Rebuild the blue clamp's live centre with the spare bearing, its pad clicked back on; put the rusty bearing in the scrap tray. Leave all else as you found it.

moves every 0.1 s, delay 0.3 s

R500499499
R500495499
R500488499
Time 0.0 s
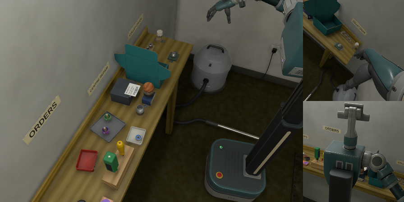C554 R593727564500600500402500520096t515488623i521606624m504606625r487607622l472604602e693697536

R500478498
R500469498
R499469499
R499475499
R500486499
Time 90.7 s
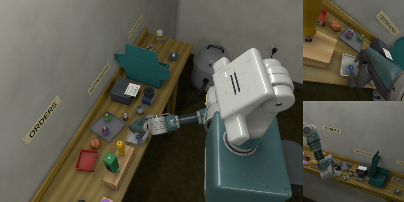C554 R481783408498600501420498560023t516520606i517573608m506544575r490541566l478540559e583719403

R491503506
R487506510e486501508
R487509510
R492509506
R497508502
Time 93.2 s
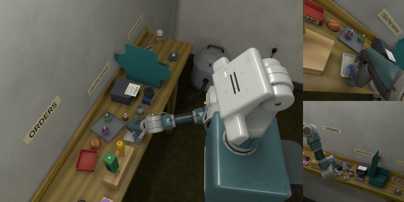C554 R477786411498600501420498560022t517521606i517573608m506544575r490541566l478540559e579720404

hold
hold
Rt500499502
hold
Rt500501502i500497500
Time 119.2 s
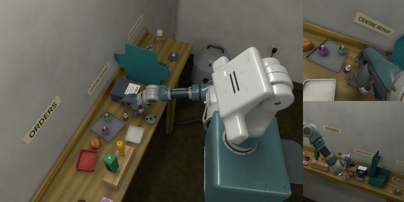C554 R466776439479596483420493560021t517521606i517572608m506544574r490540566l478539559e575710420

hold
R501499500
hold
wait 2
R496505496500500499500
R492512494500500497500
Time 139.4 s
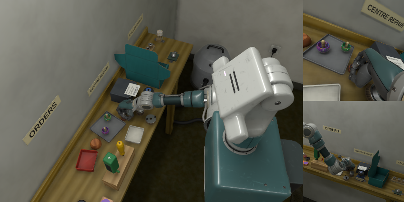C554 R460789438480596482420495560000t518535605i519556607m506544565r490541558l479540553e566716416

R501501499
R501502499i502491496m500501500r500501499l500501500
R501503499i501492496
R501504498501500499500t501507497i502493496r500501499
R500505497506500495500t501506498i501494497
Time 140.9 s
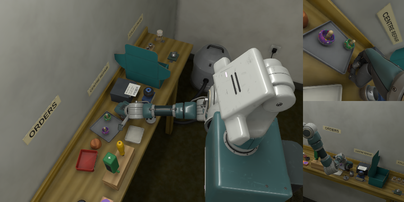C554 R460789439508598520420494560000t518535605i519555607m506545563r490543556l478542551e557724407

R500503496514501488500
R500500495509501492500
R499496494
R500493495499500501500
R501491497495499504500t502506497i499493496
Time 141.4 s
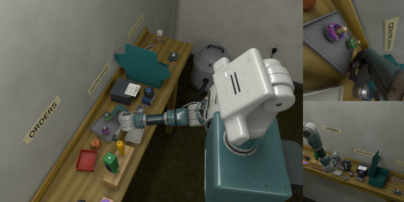C554 R460788439525587542420494560000t518535606i521555607m506545563r490543556l478542551e548726402

R502493500491499507500i499494497
R502494501488499509500t501504498i499495497
R503495501486499511500i500496498
R502495501485499512500t501504498m500499501r500500501
R503496501485499512500i501497498m500499502l500500501
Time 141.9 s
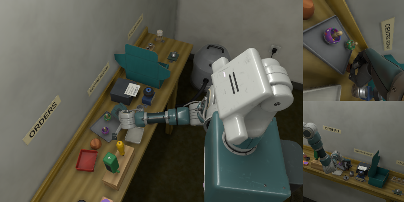C554 R460786438521591537420494560000t518535606i519555608m506545563r490543556l478542551e550726403

R503496501485498512500r500499502
R503496501485498512500m500500502l501499502
R503496501485499512500i500496498l501499501
R503497501486499511500t500505498i500495498m500500499r500501500l501500500
R503497501487499510500t501506498r500501499l500501499
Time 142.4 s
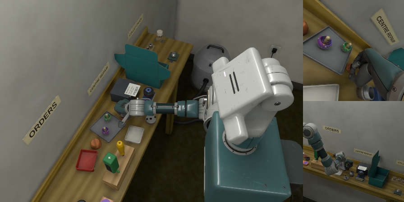C554 R460784438501599511420494559000t518535606i519555608m506544564r490542557l478542552e560723407

R502497500490499508500r500501498
R502497500494500506500t501505498m500501499l500500499
R502498499497500503500
Rt501504498
Ri501496498m500500501
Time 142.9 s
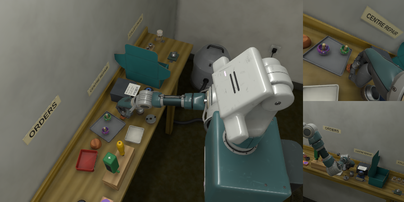C554 R460782438484598489420493560000t518535606i519555608m506544564r490543557l478542552e567718413

Rr500500501l500500501
Rm500499502
R502500500502501498500t500503499r500499502
R504500501505502495500l501499501
R506500502508503492500m500500501e496504496
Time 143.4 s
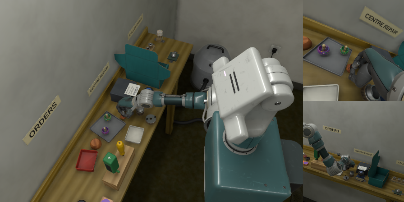C554 R460782438482598487420493560001t518535606i519555608m506545564r490543556l478541551e568718414

R506499503511504490500e493506494
R507500503513506489500e490508491
R506500502514506488500
R506500502514506487500
R506501503514506487500
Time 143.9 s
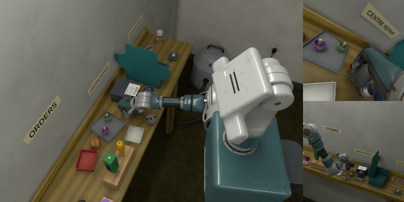C554 R463783440494600501423495563000t518534606i519555608m506544566r490542558l479541553e566720411

R506502503513506487500
R506502503513505488500
R506501503511504490500
R505501502508503493500
R504502501506503495500
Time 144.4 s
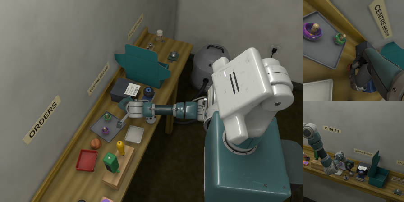C554 R467784443518595524429496570000t518534606i519555608m506544566r490542558l479540553e559724406

R504504501505502496500
R503507500503501497500
R501509500
R501508499
R501505499
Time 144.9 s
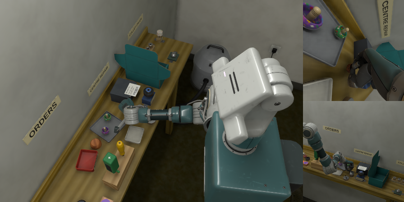C554 R469786445530589535432495573000t518534606i519555608m506544566r490542558l479540553e554726403

R501503499502500498500
R501504498505500494500
R501504498508501490500t501505498
R500503498510501488500t502506498i501495498m500500499r500501499l500501499
R500503498511501488500i501494497m500500498r500501498
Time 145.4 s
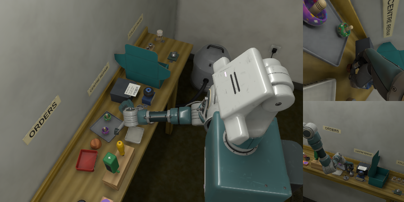C554 R469788445532587537432494573000t518534606i519555608m506544566r490542558l479540553e552726402

R500503498511501488500t502507497i501493497
R500503498510501489500m500501498l500500499
R500502498509501490500
R500499497506500494500r499501499
R499496496502500497500
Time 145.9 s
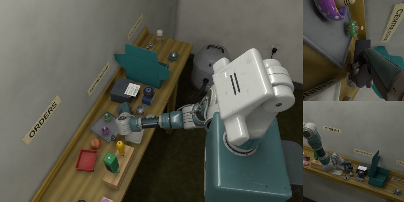C554 R469788445548571550432495573000t517535606i519555607m506544564r490543557l478541552e543727399

R498493495t502506498i501494497
R498490495t501504498i500497498
Rm500499501r500499501
Rt501504499l501500501
Ri501496498m500499502
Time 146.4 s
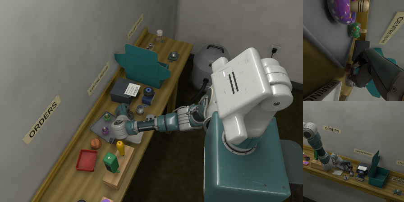C554 R469787444554564555432495573001t518535606i519555608m506545563r490543556l478541551e538727397

Rt501505498i501495498m500500501
R500497499m500501499
R501491500499500502500r500501499l500500499
R503484501497500505500
R508478505493500509500
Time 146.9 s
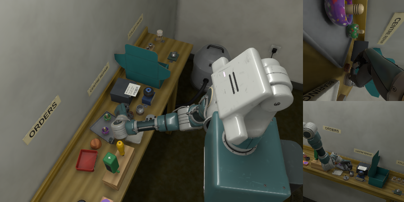C554 R468785444554564555432495573000t518535606i519555608m506544565r490542557l479541552e538727397

R512475509490500512500
R514476513489500513500t501504498i501496498m500499501e533492520
R515479515489500514500r500499501l500500501
R516482516489500515500
R517484515488500515500i500496498m500500501
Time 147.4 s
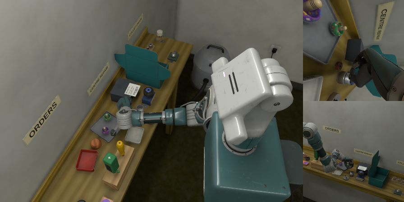C554 R470777446546575548432494573001t518535606i519555608m506545563r490543556l478541551e547726402

R517486515488500515500l501500501
R517487516488500515500
R518489517488500514500
R518490518488500514500
R519490518489500515500
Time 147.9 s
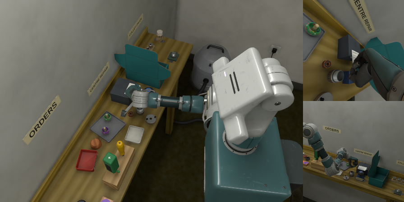C554 R478769454524592530434492575000t519534606i519555608m506544565r490542557l478541552e565721410

R520490519489501515500
R522491520489501514500
R521493520490500512500
R517498516492500510500
R512502511495500507500
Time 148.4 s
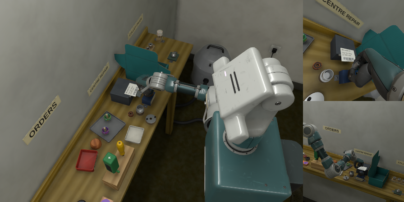C554 R487763464496600508437491577000t519534606i519555608m506544565r490542558l478541553e581714412

R506502505
hold
hold
hold
hold
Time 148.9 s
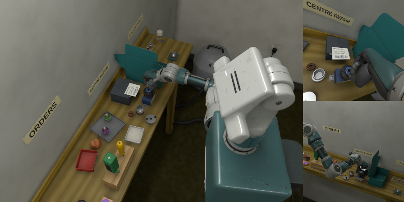C554 R493763471483598498438491578000t519534606i519555608m506544565r490542558l478541553e589708414

R500500499
hold
R499500498
hold
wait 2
R501505499
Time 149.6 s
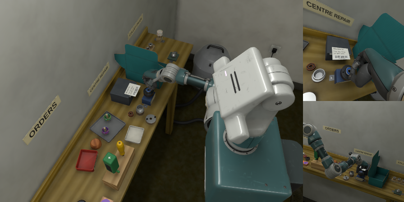C554 R493763471483599498438491578000t519534606i519555608m506544565r490542558l478541553e589709414

R502511499e498499502
R501513499
R501511499
R500509498
R500506499
R499502499500500500500
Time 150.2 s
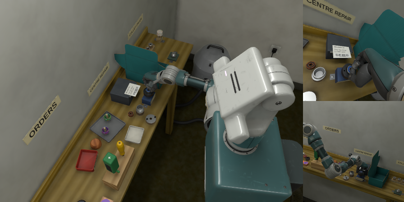C554 R493767471483599498438491578000t519534606i519555608m506544565r490542558l478541553e588709414

hold
R500501498t500504499
R501502499i501495498l500500499
Rt500505498m500500499
R500502500r500501499
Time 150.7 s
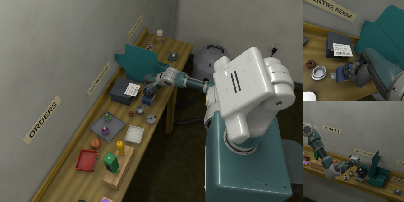C554 R493769471483599498438491578000t518535606i519555608m506544565r490542558l478541553e588710414

hold
R500502499
hold
hold
R500501499t500502499i500498499
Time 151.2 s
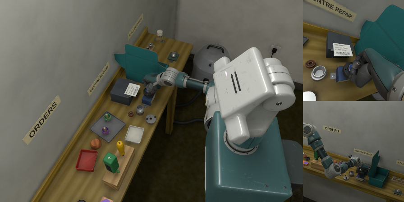C554 R493770471483599498438491578000t518535606i519555608m506544564r490543557l478541552e588710414

R500500499t500500501i500499500
Rt500499500i500501500
Rt500498500i500502500
Rt500497500
Rt500496501i500503500
Rt500490501i499511499m500499504r500499502l500499502
Rt499488500i498512499m500500506r500498506l501497503
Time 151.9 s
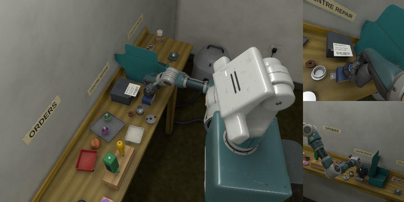C554 R493770471483599498438491578002t518534605i519557608m506544564r490543557l478541552e588710414

Rt499487501m500500506l501498505
Rt498491500i499503500m500500506r500500504l500500504
R500495498499500501500t500500501m500500505r500500502l500500502
R500491498497500503500t500505500r500500502l500500502
R500490498497500503500t501506500
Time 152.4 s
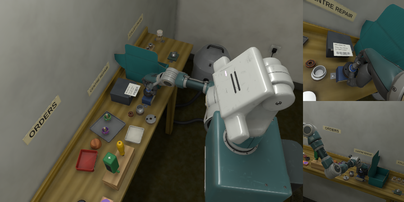C554 R493770471483599498438491578021t517520606i517569607m506544570r490541562l479539556e588710414

R501491499497500503500r500500502l501500502
R501491498496500503500
R500491498497500503500t500501500r500499501
R500494498r500499501
hold
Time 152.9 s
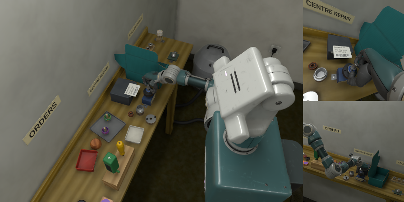C554 R493766470479598493439493579017t517524606i517569607m506544574r490541565l479539559e589708415

R500499499
hold
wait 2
R500500498505500495500t500505500i500495500
R500499498510501490500
R499498498512501489500
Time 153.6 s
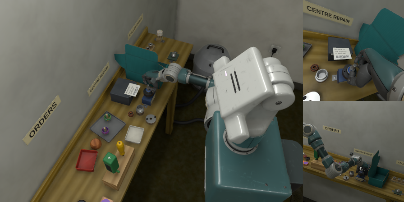C554 R493764470477597491439493579016t517525606i517569607m506544574r490540566l479539559e590707415

R499498499511501490500i501495500
R500499499507501493500t500501500
Rt500502500i500495500
Rt500503500i500495500
R500500499t500504500
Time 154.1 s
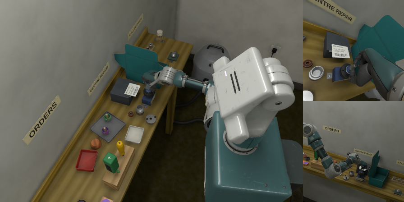C554 R493764471492599507438490578008t517530606i518563608m506544574r490540566l479539559e588710413

Ri500497500
Ri500499500
Rt501501498i501497498r500500499
Rt501504497i501494497m500500497r500500497l500500498
Rt501507496i501492495
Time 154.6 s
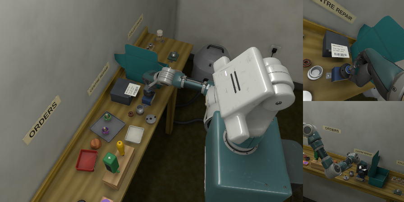C554 R494764471494599508439490578002t517534607i518558608m506544574r490540566l479539559e587711413

Rm500500497r500500497l501500497
R501499498t501508497i502492497m500500497r500500497
R501500499m500500497r500500497l501501497
R501503499i502492496m500500497r500500497
R501506499m500500497r500500497l500500498
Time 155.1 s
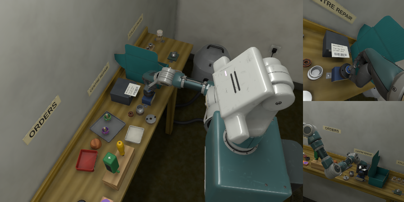C554 R494764471494599508439490578001t518534606i519557607m507544571r490540563l479539557e587711413

R501509498m500500497l500500498
R501511498m500500497r500501497
R501512498
R501512499m500501497l500501499
R500512499
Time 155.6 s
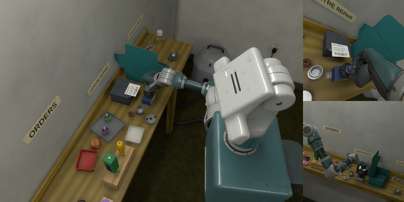C554 R494766471493599508439489578001t517534606i520556607m507544566r490540559l479540553e587711413

R500512498r499501499l500501499
R501513498
R501515498
R501515498r500502499l500501499
R501517498
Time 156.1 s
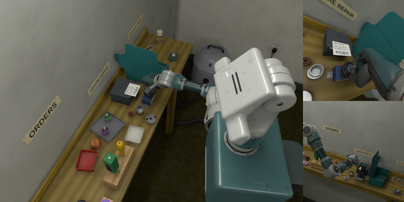C554 R494769471493599508439489578001t517535606i520557607m507545563r490541557l479541552e586712412

hold
hold
hold
R501509498t501503500i500495499
R501504498t500500501i500499500
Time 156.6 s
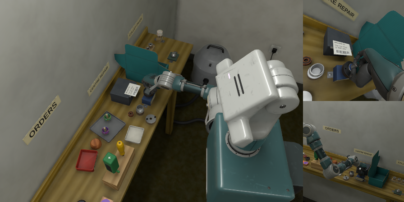C554 R494770471492599509439488578001t517536604i520558607m507545563r490543556l478542551e585713412

R501503498t500499500i500501500
R501503498t500498501i500502500
Rt500497501i500503500
R500501498t500496502i500503501
R500494498t500491502i499508501m500499504r500498504l500499503
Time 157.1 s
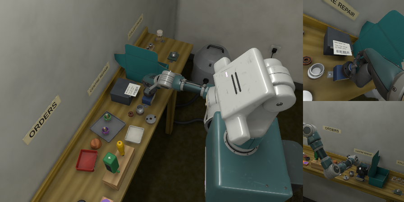C554 R494770471493599508439490578002t517535604i520559606m507545563r490543556l478542551e585712412

R500486497t500490503i498509502m500498507r500499503
R500479493500503500500t500494502i497506501m500499508r500498507l501498506e504496503
R501478487499507500500t500499501i498501500m500500506r500500504l500499503
R501484478499512500500m500500505r500500504
R501493471498515500500i500499500r500500502l500500502
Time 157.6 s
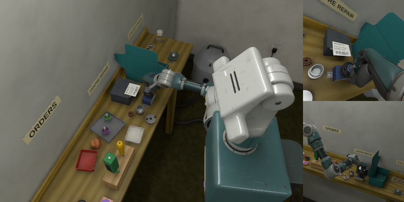C554 R494766470494599508439490579015t517526606i519568608m507543568r490542559l478541553e586712412

R501499469498517499500r500500502
R501502470498518499500
R501504472498518499500r500499501l501500502
R501505474498518500500r500499501
R502506474498519500500r500499501
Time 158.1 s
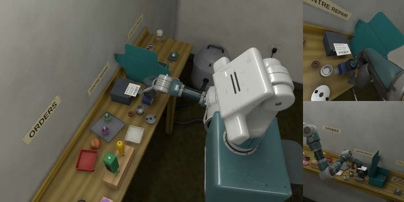C554 R495761460496600506457492590014t517526606i517568608m507543574r490541564l478540557e585718404

R502508474498519499500l500499501e483513478
R501510474498518499500r500500501
R501513476498518499500
R501518478498517499500
R501522481498515499500e488506488
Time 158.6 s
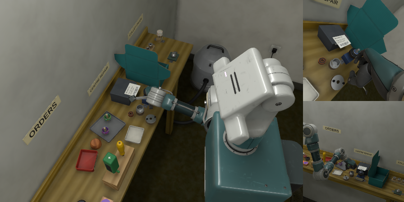C554 R496764445498600503493496600014t517526606i517568608m507543574r490540565l479539560e577728390

R501521487499511500500e495501501
R502517495499507500500e498500504
R501509498
R500503498500501500500
hold
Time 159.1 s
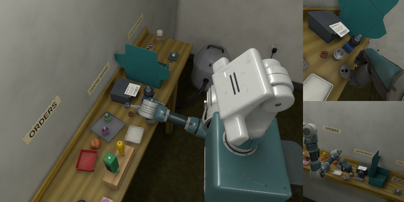C554 R496774435500600501519499598014t517526606i517568608m507543574r490540566l478539560e570731382

hold
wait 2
R501499500
hold
R501499500
hold
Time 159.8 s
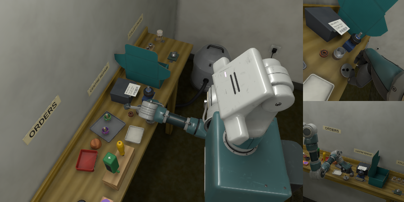C554 R496776435500600500520500598014t517526606i517568608m507543574r490540566l478539560e569732382

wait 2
Rt501499501i500501502m500500501
Rt501494509i499509511m499501512r500499505l501500501
Rt501481517i500523517m498512533r499501525l502497513
Rt499470516i502531514m498540547r497527550l499510537
Rt500469507i504524505m498559537r497555550l493541546
Rt498481500i504511500m500544519r498563528l492565528
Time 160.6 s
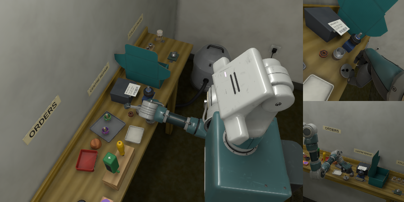C554 R496776436500600500520500598015t517526607i517568609m507543575r490540566l478539560e570732382

Rt498490498i503505498m500525502r500538506l492554506
Rm500511499r501517498l499526495
Rr500507499l501508497
Rm500504500
Rl500503499
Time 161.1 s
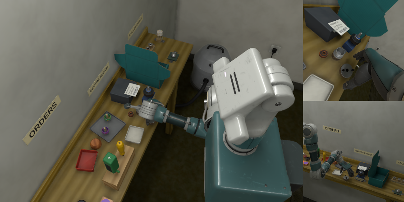C554 R496776436500600500520500598095t516490623i520600626m504599626r487599623l472595607e570732382

Rr500501500l500502499
Rt500504501i500503499m500499500l500501500
R501503499t500511502i500497500m500493500r500494500l500496502
R500508498t500516501i500491500m500488500r500488500l500492504
R500512498t500514500m500488500r500489500
R500513498t500510500m500488500r500489500l500494503
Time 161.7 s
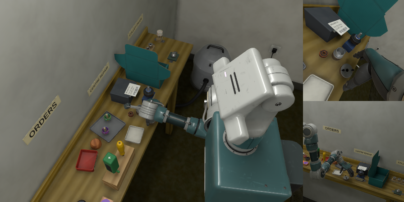C554 R496776436500600500520500598096t515489623i521601626m504606625r487607622l472603603e570732382

R501513499t500504500i500494499m500495500r500496500l500494503
R501513499t500502500i500498499m500495500r500496500l500493502
R500513499i500497500m500497500r500496500l500497501
R500513499t500503500i500501500m500499500l500498501
R500509499t500509500i500497500m500499500r500497500
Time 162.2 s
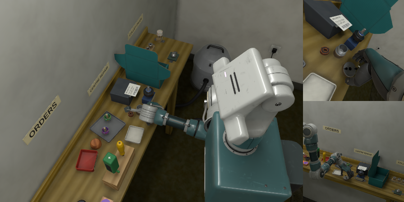C554 R496782435500600500520500598068t515506624i521589626m504590625r487591622l472592608e569732381

Rt500503500i500499500
Rt500498500i500498500m500499500
Rm500499500
Rt500499500l500501500
Rt500505500i500495500m500494500r500494500l500496500
